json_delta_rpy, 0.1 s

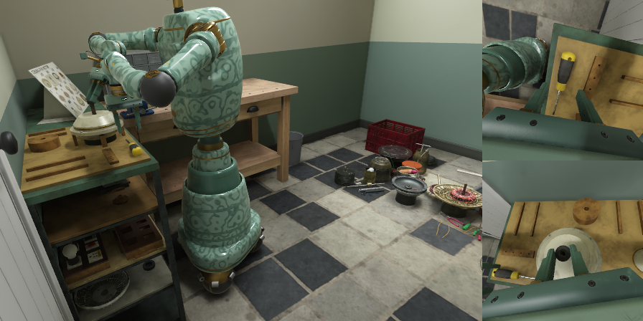R 450 -58 1003, 59 21 -78, 34 -94 1, 28. L 360 150 923, 0 0 -100, 100 5 0, 54. Base. Camera 487 1223 1237, -42 -80 -42, -87 49 -5

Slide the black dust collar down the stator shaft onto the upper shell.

{"right": {"position": {"x": 0.0, "y": 0.0, "z": -4.1}, "grip": 0.00}}
